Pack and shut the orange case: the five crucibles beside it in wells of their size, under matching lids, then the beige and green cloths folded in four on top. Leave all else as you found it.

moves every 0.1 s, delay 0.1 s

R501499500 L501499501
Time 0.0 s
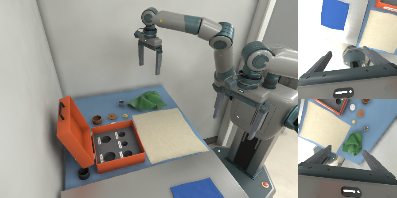C535 R498618485500600500438500579128e581567470 L572621376500600500438500578128e655571368

hold
R501497501 L501500501
R501495501e498497499 Le498498497
R501491501e498493499 Le499495496
R502488501e498489499 Le500491495
R502486500e498487499 Le500490494
R501483500e498485499 Le500488494
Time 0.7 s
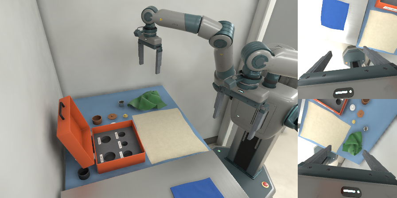C535 R498616485500600500438500579128e580565470 L572621376500600500438500578128e655570367

R501480500e498483499 L501500500e500486493
R501478501e498480499 Le500484492
R501476501e498478499 Le500482491
R501474501e498476499 Le499481491
R501472500e498474499 Le499480491
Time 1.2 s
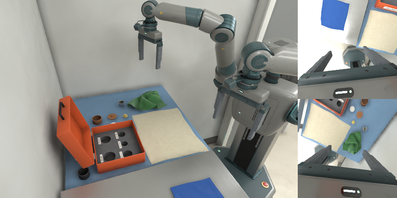C535 R498609485500600500438500579128e580558470 L572621376500600500438500578128e656564365

R501471500e498473499 Le498479490
R501469500e498472500 Le498478490
R501468501e498471500 Le497478490
R501468501e497471500 Le497478491
R502467501e497471500 Le497478491
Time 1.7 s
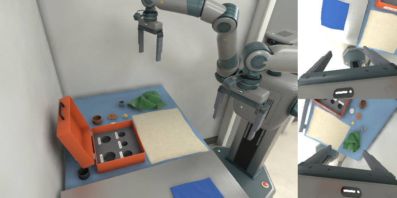C535 R498598485500600500438500579128e580547470 L572621376500600500438500578128e656555361

R502467501e497472499 Le496479491
R501468501e497472499 Le496479491
R501469500e497472499 Le495479492
R501470500e497472499 Le495479492
R501471501e498472499 Le494479493
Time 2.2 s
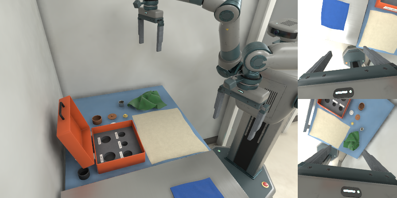C535 R498586485500600500438500579128e580536470 L572621376500600500438500578128e655546358

R501472501e498472499 Le494480493
R501473501e498473499 Le493480493
R501475500e498475499 Le493483494
R501478500e498479499 Le494485494
R502481501e498482499 L501498501e495488495
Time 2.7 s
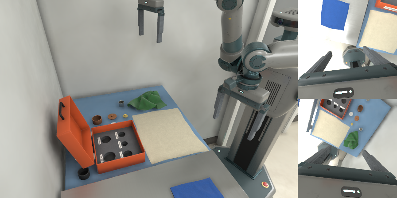C535 R498575485500600500438500579128e581524470 L572621376500600500438500578128e653538356

R502483501e498486499 Le495490496
R502486501e497488499 Le496492497
R501488501e497492499
Re497495499
R501495500
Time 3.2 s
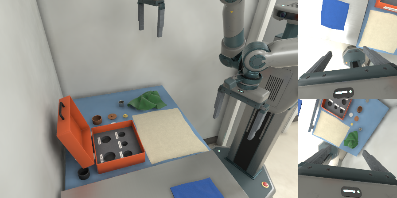C535 R498569485500600500438500579128e581518470 L572621376500600500438500578128e652534355

L501498500
hold
hold
R506497497
R511496491500499500500
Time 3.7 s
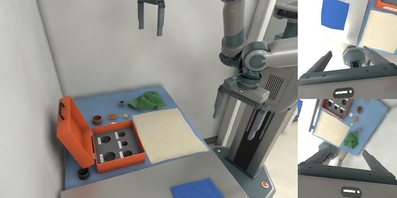C535 R498568485500600500438500579128e581517470 L572621376500600500438500578128e652533355

R520494482500498500500
R529493473e526499485
R536491466500497500500e535493491
R541490461500497500500e541486501
R543489460500496500500e543483511
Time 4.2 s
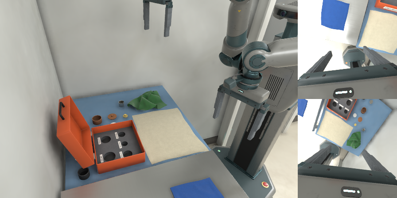C535 R507566476500600500436500577128e588517466 L572621376500600500438500578128e652533355

R543490460500496500500e541482517
R542490461500496500500e536484519
R539491463e530487518
R532492469499497500500e523492512
R524494477e515495509
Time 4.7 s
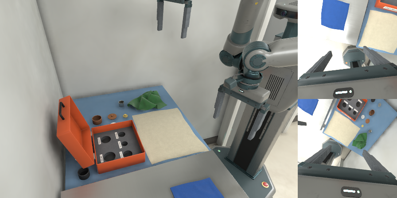C535 R522563460500600501433499574128e605510471 L572621376500600500438500578128e652533355

R515496487e507497505
hold
hold
hold
R501499501
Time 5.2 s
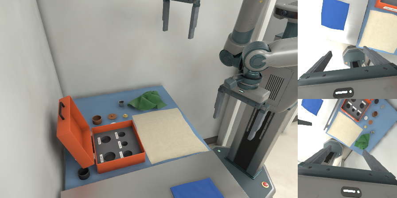C535 R527562456500600500432500573128e610509473 L572621376500600500438500578128e652533355

hold
hold
hold
R501498502
hold
R502498502
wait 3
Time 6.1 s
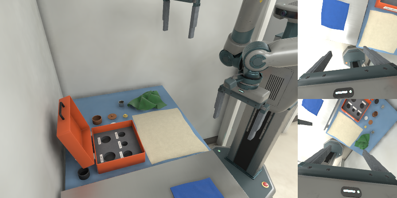C535 R527562456500600500432500573128e610508474 L572621376500600500438500578128e652533355

hold
B502499498
B509495493
B518489486
B528482478
B536476471
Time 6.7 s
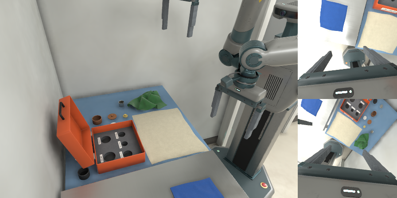C535 R525561458499600500433499574128e606508474 L567620377499600500440499580128e645533354

B543471465
B548468460
B552465457
B554464456
B554464455
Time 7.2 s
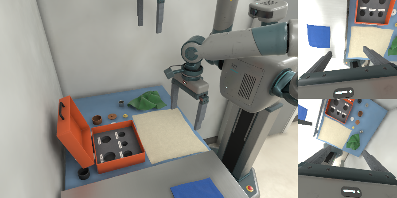C535 R494562476500600500443500582128e578508481 L526621390500600500450500587128e602533357

B553465456
B550467459
R502499502 B545470464
B538475469
B530480475
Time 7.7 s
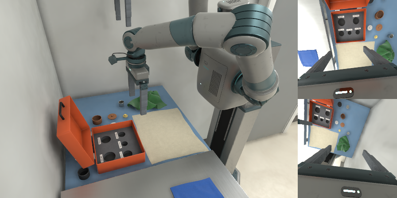C535 R463562501500600500456500590128e548508494 L482621412501600500464500593128e553533367

B521487482
B511493490
hold
hold
hold
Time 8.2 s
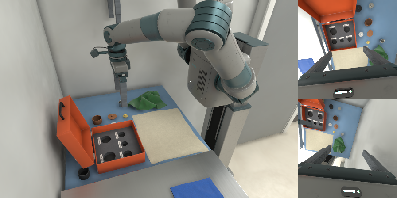C535 R453562512500600500462500592128e538508499 L467621422501600500469500595128e535532373

hold
hold
hold
hold
hold
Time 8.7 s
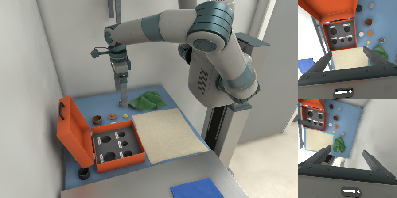C535 R453562512500600500462500592128e537508499 L467621421500600500469500595128e535533373

hold
hold
hold
L500503507500500500497
L499506514500500500489
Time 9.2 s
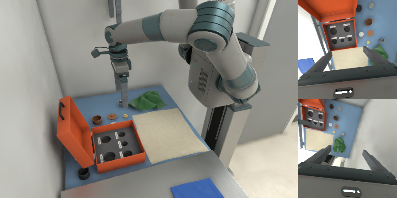C535 R454562512500600500462500592128e537508499 L468621421500600500469500595128e535533373

L497513527
L495519539500500500492e477504526
L493525549e471506535
L491528556500500500491e468507541
L491530558e467510543
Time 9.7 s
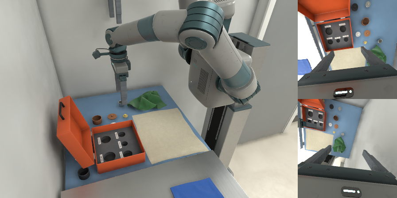C535 R454562512500600500462500592128e537508499 L466626431500600500469500595109e530534380

L492530559500500501491e467512545
L492531559e468515546
L492530559500500501491e470517547
L491531560e470519548
L492531560501500500491e472521549
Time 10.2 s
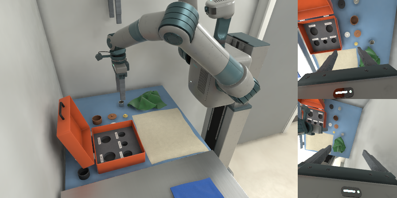C535 R454562512500600500462500592128e537508499 L463638453500600499469501595082e518538398

L491531560e473523550
L492531559501500500492
L492531558e474532544
L492531555500500501497e474537539
L493533549e475541533
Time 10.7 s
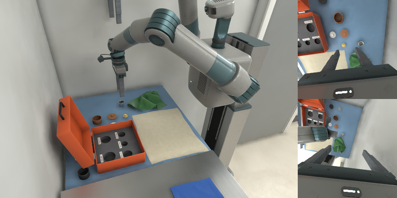C535 R454562512500600500462500592128e537508499 L459650476501600500469501595065e508546417

L494534542e476544525
L496534534501500501500e478544516
L498532526e480542510
L499526519e485533507
L500520512
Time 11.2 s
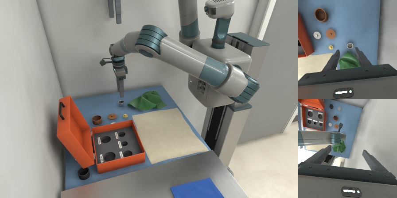C535 R454562512500600500462500592128e537508499 L457663492501600499469501595062e499562427

L500512507
hold
hold
hold
hold
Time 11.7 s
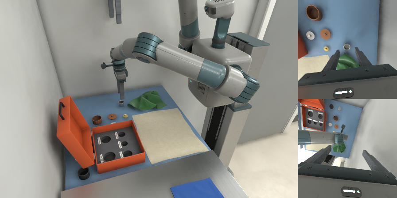C535 R454562512500600500462500592128e537508499 L456669496500600500469500595062e497567429

hold
hold
L502498499
L503497499
hold
L502498499
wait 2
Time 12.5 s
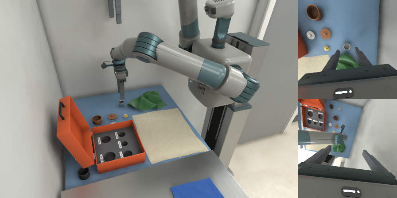C535 R454562512500600500462500592128e537508499 L457668496500600500469500595062e497567429

L501503499500500500496
L500507499500500500488
L500513498e494516497
L499518498e492523494
L500521498e491525494
L500523498
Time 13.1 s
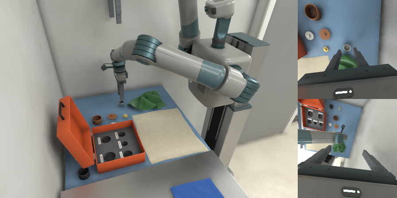C535 R454562512500600500462500592128e537508499 L456672495500600500469500595050e495570428

L501521499
L501519500500500500497
L501515500500500501497
L501511500e496514498
L501506499
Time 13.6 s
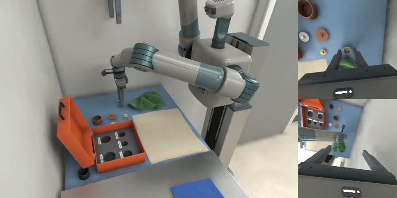C535 R454562512500600500462500592128e537508499 L456680495500600500469500595047e493577428

hold
hold
hold
hold
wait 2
L501499499500500500496
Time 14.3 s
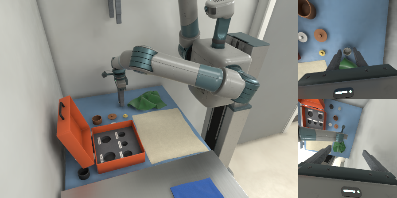C535 R454562512500600500462500592128e537508499 L456682495500600500469500595047e493579427

hold
L502499500500500500496
hold
L502499500500500500496
hold
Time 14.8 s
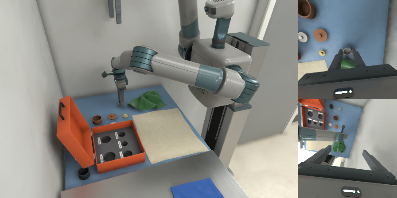C535 R454562512500600500462500592128e537508499 L456682495500600500469500595039e493579427

L501499499500500500496
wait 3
L501499499500500500496
hold
hold
L501495499
L501490499
L501482498
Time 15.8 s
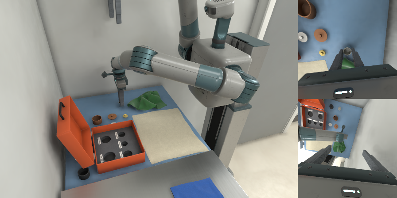C535 R454562512500600500462500592128e537508499 L456682495500600500469500595034e493579427

L502475496
L502469491
L503465483
L503463472
L505464462e511474463
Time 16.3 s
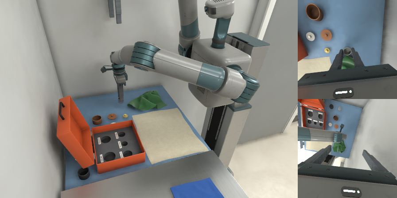C535 R454562512500600500462500592128e537508499 L456672492500600500469500595034e494574424

L506465452e513474456
L507468446e515476451
L508474441e516481447
L509481438e517485446
L510489436
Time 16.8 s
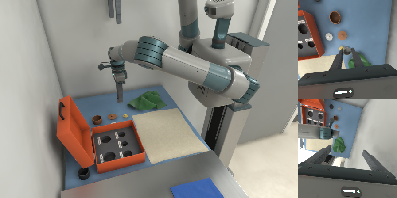C535 R454562512500600500462500592128e537508499 L458660473500600500469500595034e499564407

L510493435
L510496435
L510498435e521499446
L510500436e522500449
L510502438e523502452
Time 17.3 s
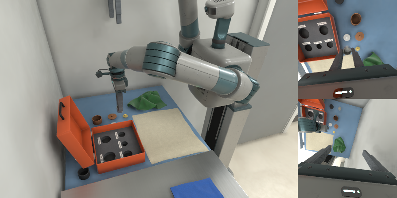C535 R454562512500600500462500592128e537508499 L461658448500600500469500595034e506561385

L510506445e520506458
L509511453e516509465
L507517465e510511475
L506522476
L504524486
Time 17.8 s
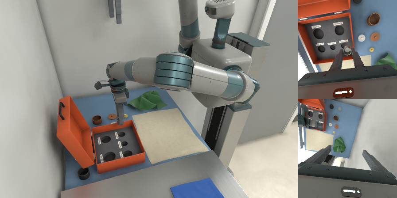C535 R454562512500600500462500592128e537508499 L463662429500600500469500595034e514562369

L503523493
L501518497
L501513499
hold
hold
